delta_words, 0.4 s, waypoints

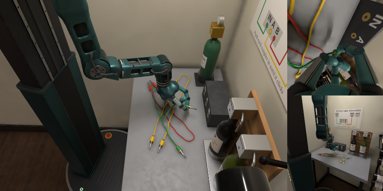R 162 814 628, 66 71 -24, 67 -71 -24, 23, tips 0 29 107, 13 7 149, -14 8 150. Base. Camera 1636, -2 76 65, 100 3 0

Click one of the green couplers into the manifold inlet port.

R right 10 up 4 away 66 ccw 15 close 15t500500500i486493492m514492491 B500500500
